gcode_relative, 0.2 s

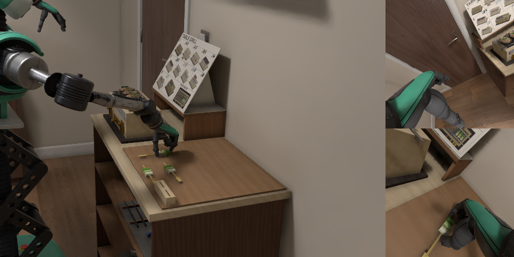R 529 -347 844, 0 0 -100, 99 14 0, 32, tips 15 13 125, 15 77 125, 6 44 72, -10 40 64, -21 39 58. L 364 497 1189, 0 0 -100, -100 0 0, 96, tips 15 12 123, 21 -106 124, 4 -106 125, -13 -107 122, -28 -104 102. Base. Camera -258 -1741 1525, 51 79 -34, 85 -53 5

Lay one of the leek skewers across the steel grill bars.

T1 G91 G1 X-0.6 Y0.8 Z8.9 A0.0 B0.0 C0.0 S17.0
T1 M100 (thumb) -0.7 2.4 -0.3
T1 M100 (index) -0.7 -2.4 -0.2
T1 M100 (middle) 0.0 0.1 -2.3
T1 M100 (ring) 0.0 0.0 -2.2
T1 M100 (little) 0.9 0.0 -1.5
